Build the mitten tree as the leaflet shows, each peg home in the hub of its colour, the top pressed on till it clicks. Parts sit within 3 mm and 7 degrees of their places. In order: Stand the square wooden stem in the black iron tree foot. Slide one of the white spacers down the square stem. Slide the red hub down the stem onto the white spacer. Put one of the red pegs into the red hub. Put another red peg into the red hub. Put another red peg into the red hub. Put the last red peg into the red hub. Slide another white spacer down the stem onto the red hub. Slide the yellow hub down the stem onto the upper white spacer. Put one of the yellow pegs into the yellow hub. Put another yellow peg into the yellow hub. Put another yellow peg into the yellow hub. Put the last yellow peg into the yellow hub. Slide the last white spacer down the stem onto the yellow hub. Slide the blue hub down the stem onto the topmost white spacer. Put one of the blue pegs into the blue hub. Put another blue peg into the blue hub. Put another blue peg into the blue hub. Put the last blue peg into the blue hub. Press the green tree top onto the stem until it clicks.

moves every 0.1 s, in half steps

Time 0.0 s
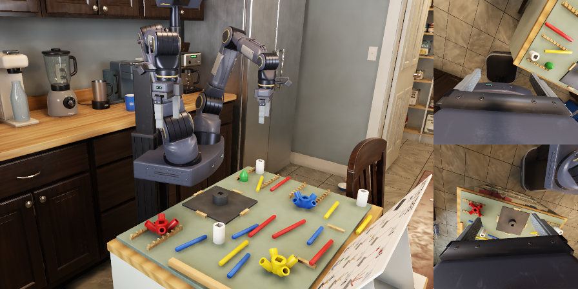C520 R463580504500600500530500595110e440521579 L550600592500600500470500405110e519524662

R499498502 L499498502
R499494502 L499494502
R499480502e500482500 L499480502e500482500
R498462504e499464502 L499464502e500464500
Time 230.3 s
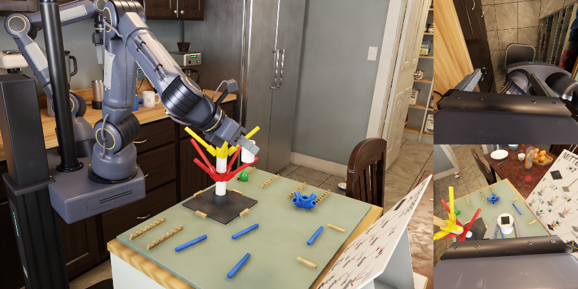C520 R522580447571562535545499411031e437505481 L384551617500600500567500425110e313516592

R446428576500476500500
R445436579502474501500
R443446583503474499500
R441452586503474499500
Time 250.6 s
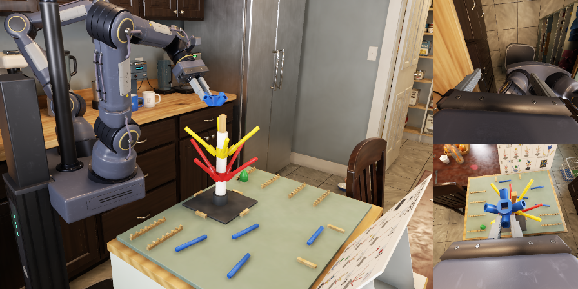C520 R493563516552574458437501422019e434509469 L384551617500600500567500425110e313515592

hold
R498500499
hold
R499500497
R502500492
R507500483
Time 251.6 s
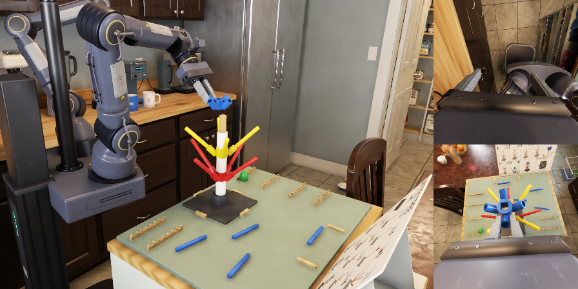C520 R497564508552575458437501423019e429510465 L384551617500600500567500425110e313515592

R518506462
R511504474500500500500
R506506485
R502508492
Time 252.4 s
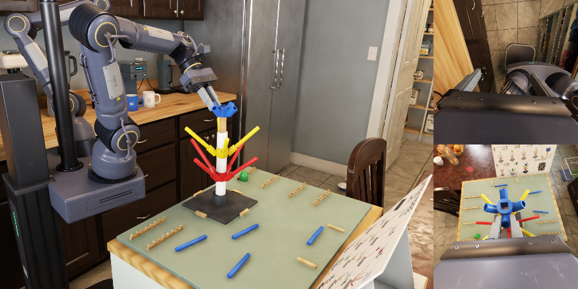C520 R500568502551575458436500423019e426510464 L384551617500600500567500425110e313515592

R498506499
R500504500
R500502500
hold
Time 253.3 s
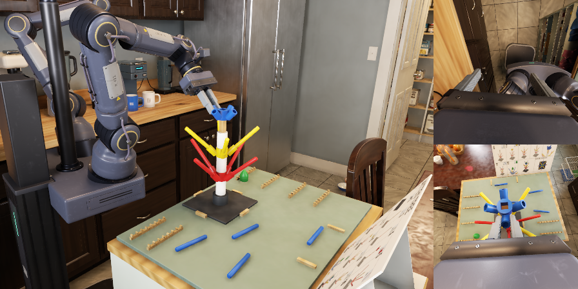C520 R500571502551575458436500423019e426510464 L384551617500600500567500425110e313515592

R499530502
R499534502
R498534499
R498528499
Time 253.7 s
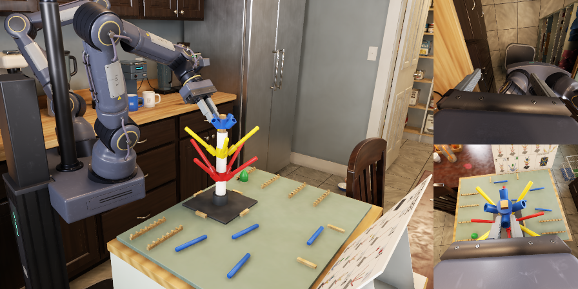C520 R499577502552575458436500423019e428510466 L384551617500600500567500425110e313515592

R498518499
R498510499
hold
R500502500501498503500
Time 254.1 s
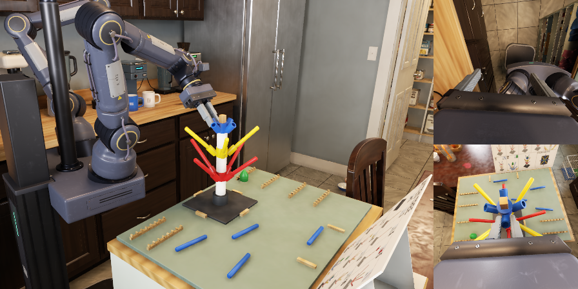C520 R499581502552574458436501423019e428509466 L384551617500600500567500425110e313515592

hold
hold
R498502499500500500515
hold
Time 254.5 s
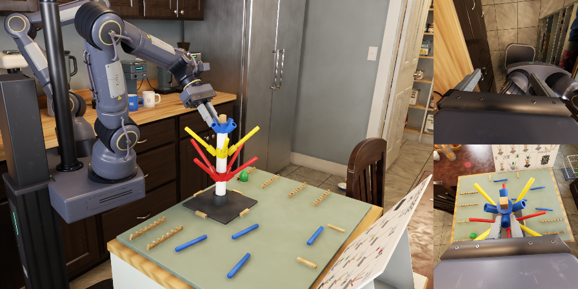C520 R500581502552575458437500422019e428509466 L384551617500600500567500425110e313515592

hold
hold
hold
hold
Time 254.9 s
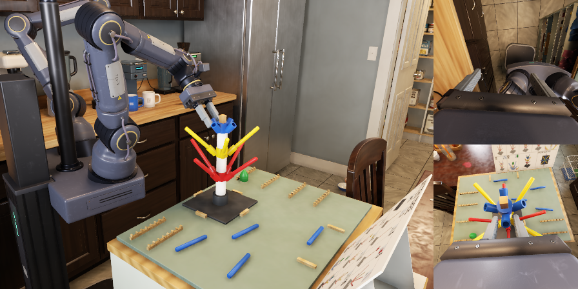C520 R499581502552575458437500422034e428509466 L384551617500600500567500425110e313515592

R499498502
R496494503
R493490505
R487482507
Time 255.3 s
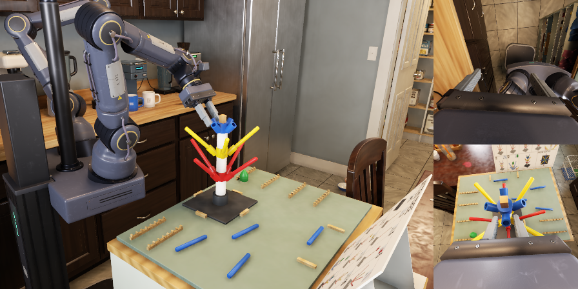C520 R499580503552575458437500422034e428509466 L384551617500600500567500425110e313515592

R483476511
R478468516502502501500
R477462517503504504500
R487458507505510507500
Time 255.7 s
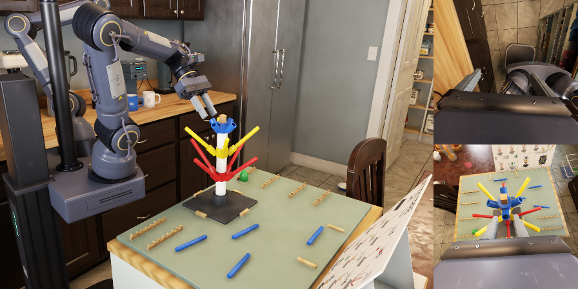C520 R495575505551575458436500423034e428510465 L384551617500600500567500425110e313515592

R503456495509516509500
R523456474513522514500
R540462458515524515492
R554472449517526516500
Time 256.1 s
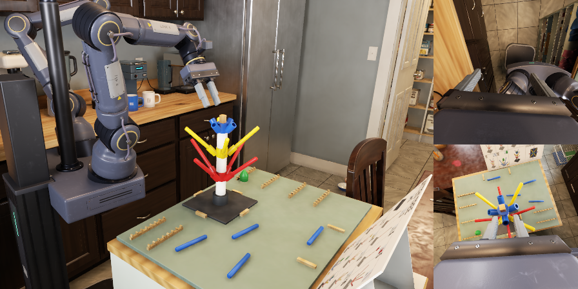C520 R499565501537583459426500433034e427510465 L384551617500600500567500425110e313515592

R558486445518528517500
R561498444519528515500
R563508445520528513500
R562518447521528511500
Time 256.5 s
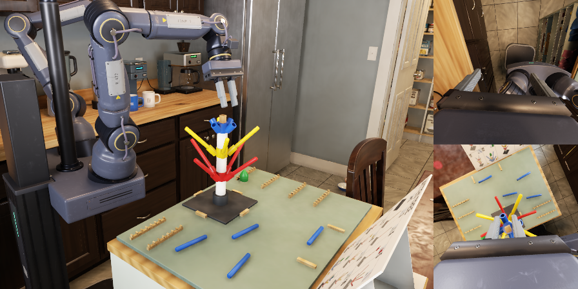C520 R511564490519592466413499450026e432507471 L384551617500600500567500425110e313515592

R562526447522530509500
R558534449522530509500
R555538452523528508500
R557544453524528506500
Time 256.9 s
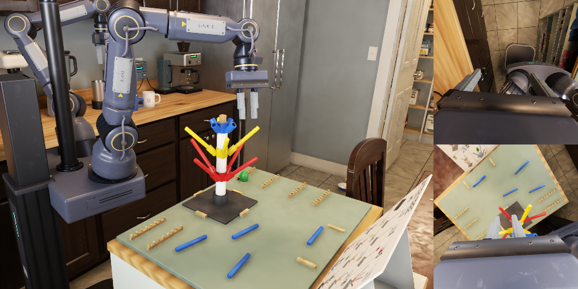C520 R524571479506598479405499469026e443507480 L384551617500600500567500425110e313515592

R556548455522528505500
R554552458523528503500
R551556459524528501500
R550558461524528501500
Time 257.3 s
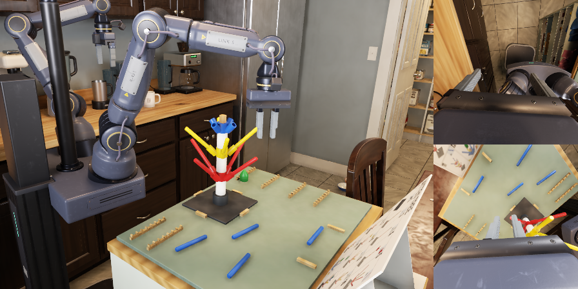C520 R536582470500600496401500489026e459511485 L384551617500600500567500425110e313515592

R549560463524530501500
R548562464525530500500
R546564465524528497500
R545566467525528495500
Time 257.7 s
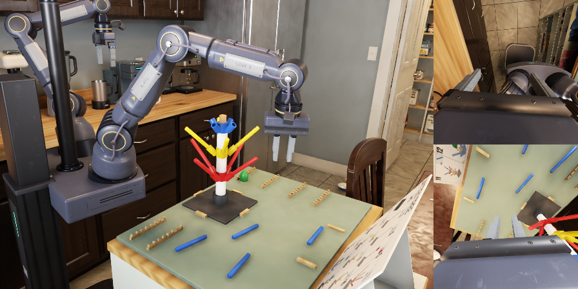C520 R546595462500599513401499511026e475521484 L384551617500600500567500425110e313515592

R544568469526528493500
R543568471524528492500
R542568472524528492500
R541570474524530492500
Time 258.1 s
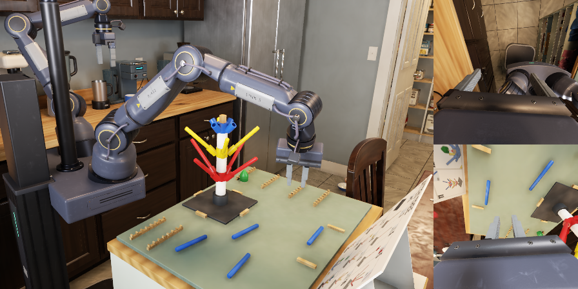C520 R556610456509595530405499531026e485534476 L384551617500600500567500425110e313515592

R539574473523530490500
R538576475522530489500
R534574478522528489500
R529564484518524487500
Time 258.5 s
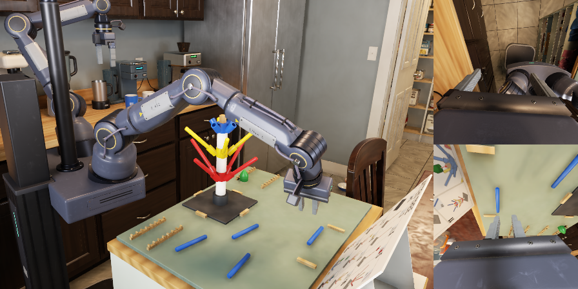C520 R564626450523588542413499550026e490547467 L384551617500600500567500425110e313515592

R523556487515522488500
R512538495511516492500
R503524499506510497500
R499508502502504496500
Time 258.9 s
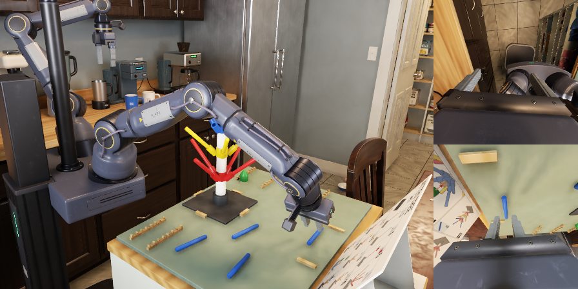C520 R567635448533582546420499560026e491552463 L384551617500600500567500425110e313515592

hold
hold
R497498501
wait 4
R496496503
hold
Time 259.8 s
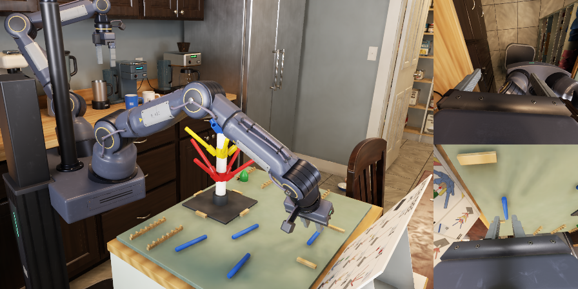C520 R567636448534582546420500560026e491552463 L384551617500600500567500425110e313515592

hold
hold
R497502501
R497506501
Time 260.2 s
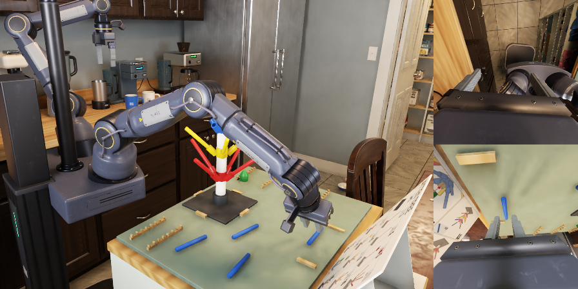C520 R567636448534582546420500560026e491552463 L384551617500600500567500425110e313515592

R496514500
R496520498
R498526499
R498528499
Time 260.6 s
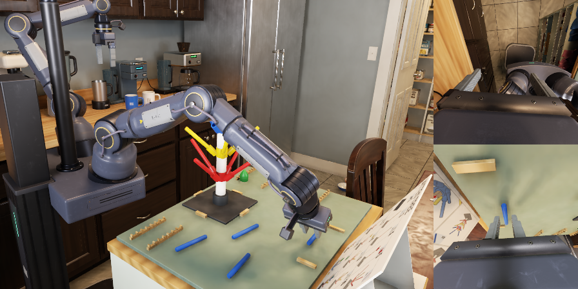C520 R567640448534582546420500560026e492555462 L384551617500600500567500425110e313515592

R497524501
R497520501
R497512501
R498506499
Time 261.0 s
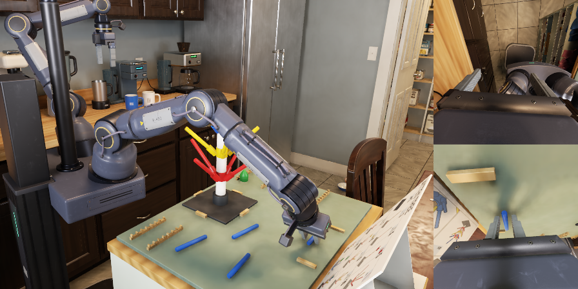C520 R567645448534582546420500560026e493557461 L384551617500600500567500425110e313515592

hold
hold
hold
R497498501500502500474
hold
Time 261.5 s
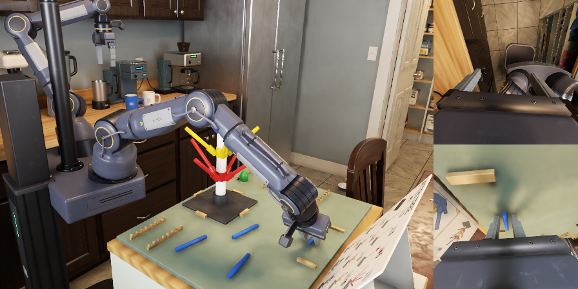C520 R567646448534582546420500560026e493558461 L384551617500600500567500425110e313515592

R497498501500500500500
hold
hold
hold
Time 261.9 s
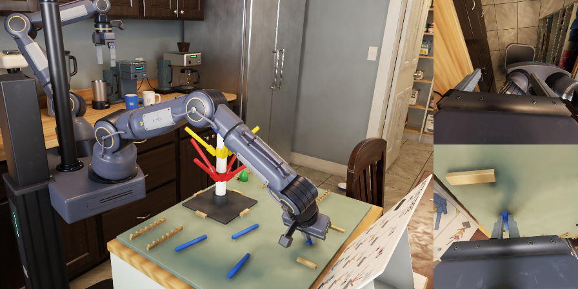C520 R567646448534582546420500560010e493558461 L384551617500600500567500425110e313515592

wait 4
R497492501
R497486501
R497474501
R497464501500498500500
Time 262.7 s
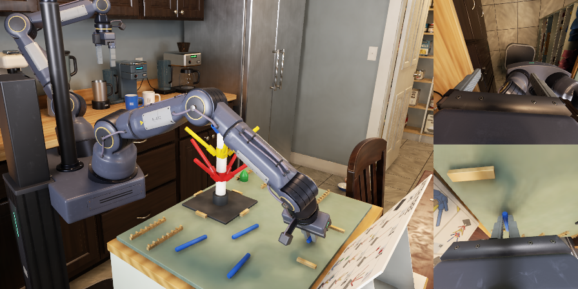C520 R567643448534582546420499561011e492556461 L384551617500600500567500425110e313515592

R494448503495488502500
R488438505490478506500
R481430510487472507500
R475430514486468509500
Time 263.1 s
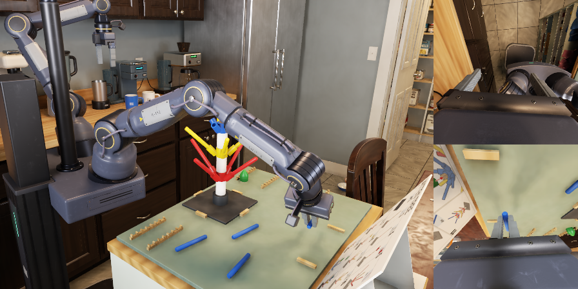C520 R566633449527585545414500552011e491550464 L384551617500600500567500425110e313515592

R471430516485466508500
R470430518483466507500
R467432519484466505500
R467434519484466505500
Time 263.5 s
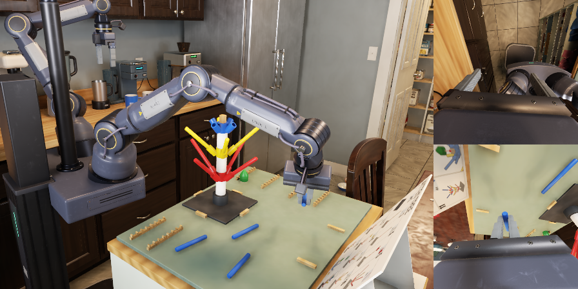C520 R560619452513591539405500530011e489542470 L384551617500600500567500425110e313515592

R467434519485466503500
R467432519483466502500
R466434518483466502500
R465434520484466501500
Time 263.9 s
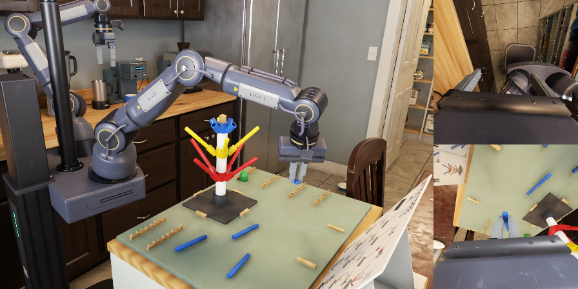C520 R553604456501596529400500502011e484533475 L384551617500600500567500425110e313515592

R466434521483466498500
R466436521483468498500e465456531
R466434521483466498500
R466436521484466496500
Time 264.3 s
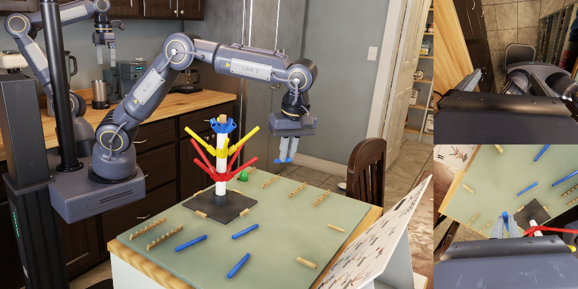C520 R546590461497599516402500478011e476523481 L384551617500600500567500425110e313516592

R466436521482466495500
R466436522483466493500
R467438523486468493500
R465438524486466493500
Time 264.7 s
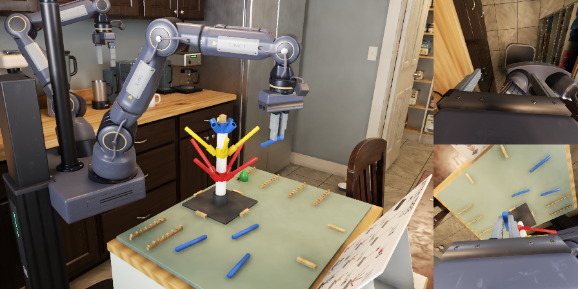C520 R540577465499600504411501455011e465514484 L384551617500600500567500425110e313516592

R464440526486466493500
R463440528487466491500
R459446530488468489500
R458456532488468489500
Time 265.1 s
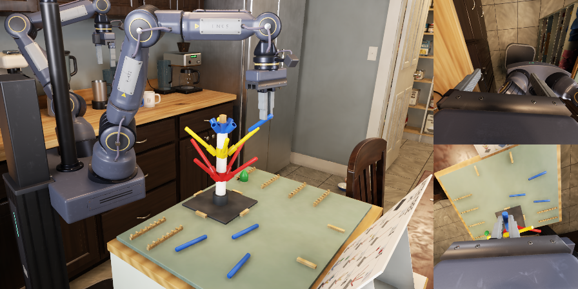C520 R532565471506600494425501434011e450508482 L384551617500600500567500425110e313516592

R463474528489474490500
R471492521494482494500
R481502515497488496500
R488506510499492497500
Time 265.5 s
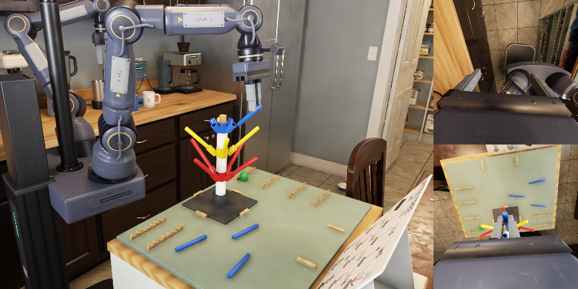C520 R526562476513599490436501424011e440507478 L384551617500600500567500425110e313516592

hold
hold
hold
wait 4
R500500500
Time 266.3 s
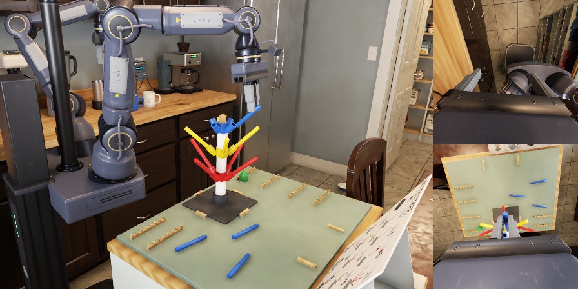C520 R525563477514599490437501423011e439507478 L384551617500600500567500425110e313516592

hold
R499500497
hold
hold
R498498504
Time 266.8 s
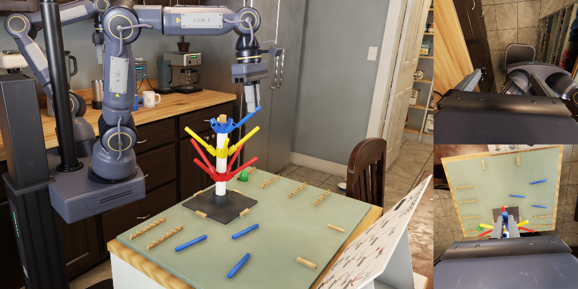C520 R526563477514599490437501423011e440507478 L384551617500600500567500425110e313516592

R496498507
R496496512
R496496516
R495496518
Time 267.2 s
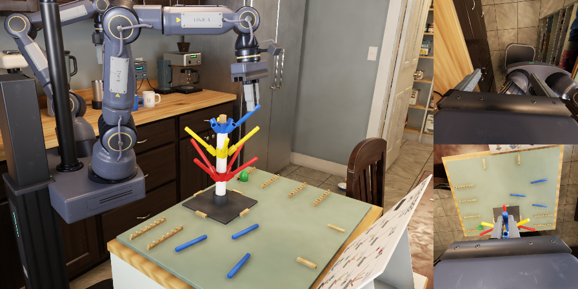C520 R525563478514599490437501423011e439507478 L384551617500600500567500425110e313516592

R493498517
R491500513
R493504510
R492506507
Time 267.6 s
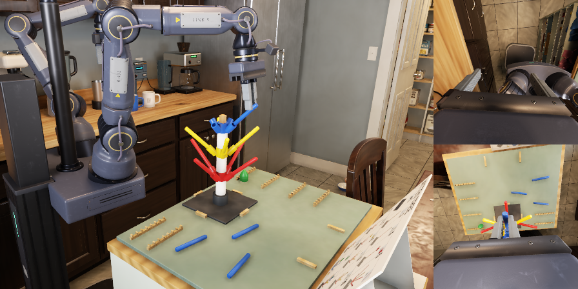C520 R524563482514599490437501423011e439507477 L384551617500600500567500425110e313516592

R490508506
R487510507498500499500
R486514509
R485516510
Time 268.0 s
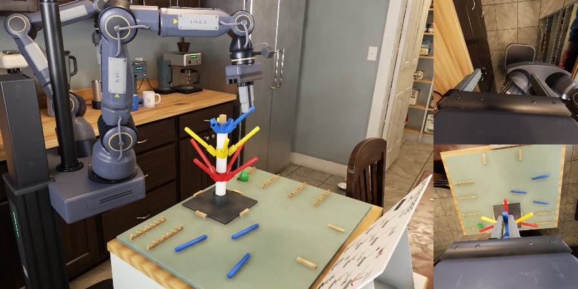C520 R522566484514598489437500423011e437506477 L384551617500600500567500425110e313516592

R485516510
R489510508
R494506503
hold
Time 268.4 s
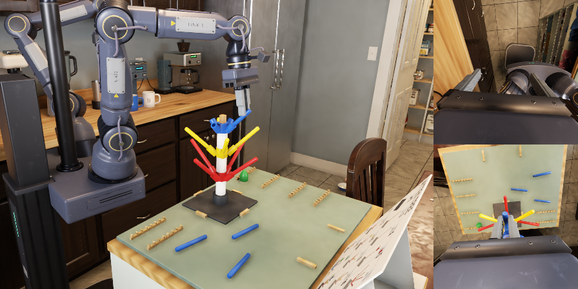C520 R520568485514598489437500423011e435506476 L384551617500600500567500425110e313516592

hold
hold
R497500501500500500515
hold
hold
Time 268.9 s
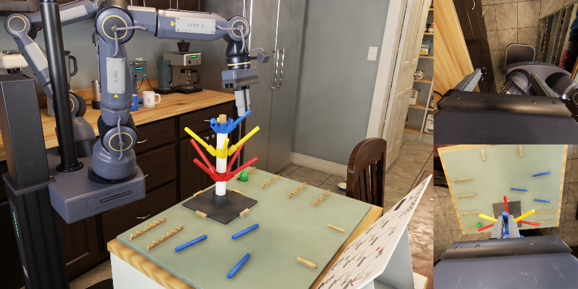C520 R520568485514598489437500423011e435506476 L384551617500600500567500425110e313516592

hold
hold
hold
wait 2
R498494499
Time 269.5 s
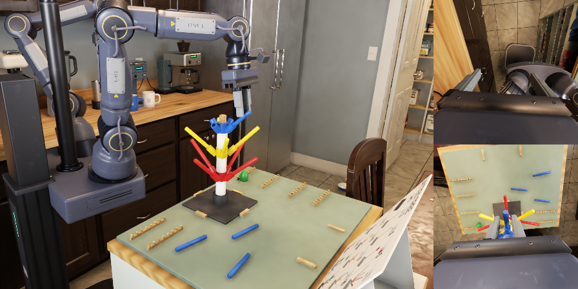C520 R520569485514598489437500423026e435506476 L384551617500600500567500425110e313516592

R498490499
R497480501
R494470503
R495460504502502501500
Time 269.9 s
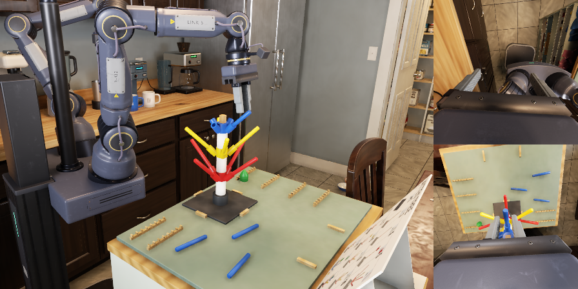C520 R519565486514598489437500423026e435507475 L384551617500600500567500425110e313516592

R497456501503508504500
R511462492505516507500
R528476481507524508500
R543498471509530509500
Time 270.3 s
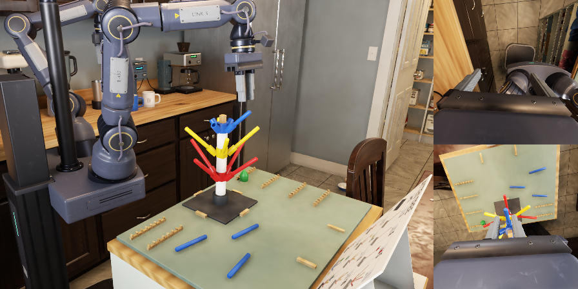C520 R521558485510599491431500428026e440507478 L384551617500600500567500425110e313516592

R548516464511534508500
R546530461511536508500
R539542457513536509500
R530550460514536507500
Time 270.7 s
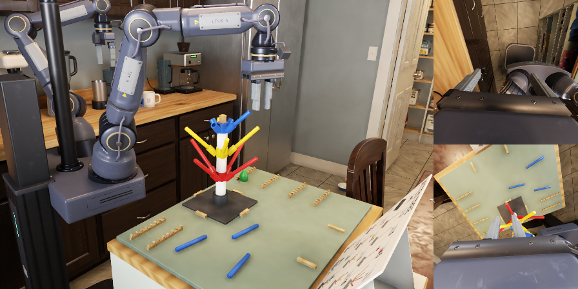C520 R531563476501600499413500450026e453509483 L384551617500600500567500425110e313516592

R522556462515536506500
R514558465513536505500
R506562467514536503500
R499566468516538504500
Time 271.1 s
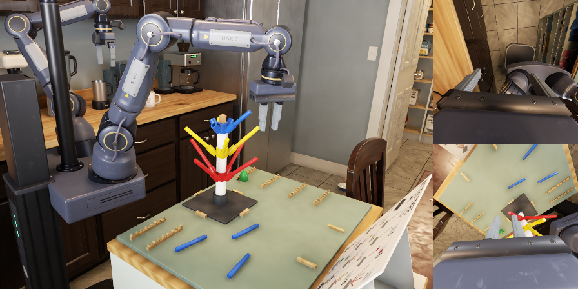C520 R535576469498599510403500474026e461513483 L384551617500600500567500425110e313516592

R494566469517538502500
R490566472515536501500
R484566474516536499500
R481566476516536499500
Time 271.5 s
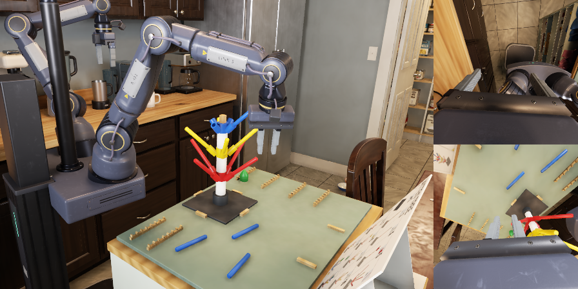C520 R534588463500598521400500498026e464515481 L384551617500600500567500425110e313516592

R478566477514536499500
R478564482515536497500
R475562482515536497500
R474562482516536495500
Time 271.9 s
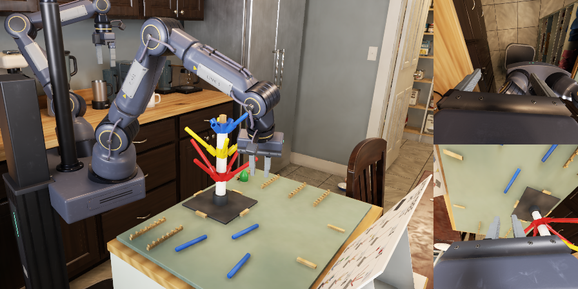C520 R529604459509594532404500528026e464516478 L384551617500600500567500425110e313516592

R471564482514536494500
R470562484513536493500
R469562486514536491500
R471562487514536491500
